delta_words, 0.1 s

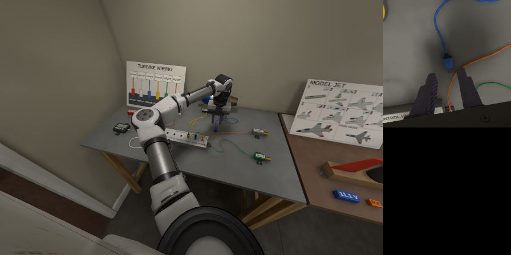R 140 480 535, 1 100 -1, 98 -1 -22, 30. Camera 550, 0 70 71, 100 0 0

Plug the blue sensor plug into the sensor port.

R down 11 cw 1
